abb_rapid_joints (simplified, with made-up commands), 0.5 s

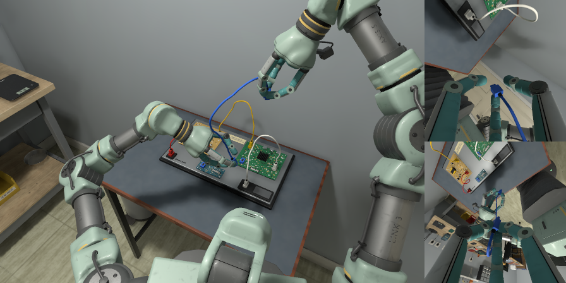R joints 138 14 -93 51 -91 137 2, 458 -47 1378, 0 38 -93, -100 0 0, 5, tips 0 -11 147, 6 9 146, -6 8 146. L joints 79 40 -54 109 -92 81 16, 461 27 1123, 0 -82 -57, 87 -29 41, 35, tips 0 26 147, 22 -13 146, -22 -13 147. Torso joints 336. Base. Camera -92 7 1744, 70 9 -71, 14 -99 1
T_ROB_R: MoveAbsJ [138.2,14.5,-93.4,51.1,-91.1,137.0,1.5], v10, fine, tool0;
T_ROB_R: g_MoveTo 5.5;
T_ROB_R: Set_thumb [0.0,-11.4,147.4];
T_ROB_R: Set_index [6.2,8.5,146.1];
T_ROB_R: Set_middle [-5.7,8.4,146.0];
T_ROB_L: MoveAbsJ [79.3,39.6,-54.3,109.3,-91.9,80.6,15.9], v10, fine, tool0;
T_ROB_L: g_MoveTo 35.3;
T_ROB_L: Set_thumb [0.0,25.6,146.6];
T_ROB_L: Set_index [22.2,-12.8,146.1];
T_ROB_L: Set_middle [-22.5,-12.6,146.6];
Set_torso [335.6];
Set_base [0.0,0.0,0.0];

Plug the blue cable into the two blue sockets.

T_ROB_R: g_MoveTo 27.7;
T_ROB_R: Set_thumb [0.0,26.9,115.9];
T_ROB_R: Set_index [-6.8,-18.5,129.7];
T_ROB_R: Set_middle [7.0,-18.7,129.7];
T_ROB_L: MoveAbsJ [81.5,44.2,-52.2,110.7,-90.0,83.0,22.2], v80, fine, tool0;
T_ROB_L: g_MoveTo 35.5;
T_ROB_L: Set_thumb [0.0,25.7,146.5];
T_ROB_L: Set_index [22.3,-12.8,145.9];
T_ROB_L: Set_middle [-22.4,-12.4,146.7];
